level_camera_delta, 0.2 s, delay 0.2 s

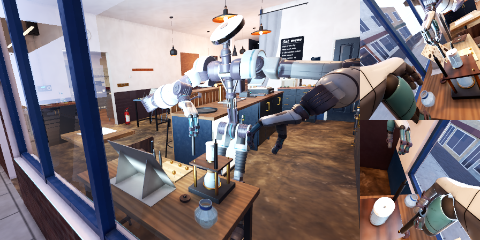R 49 285 941, 0 100 -4, 16 -4 -99, 5, tips 22 46 153, 34 73 155, 9 69 154. L 317 288 714, -26 96 6, 95 26 -19, 68, tips 21 -14 153, 34 -102 155, 9 -102 154. Base. Camera 1338, -1 22 98, 100 6 0

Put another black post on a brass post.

R500511501499500500495t502515495i498489496m500495498 L500499501500500500501t500500500i500500500 B500500500
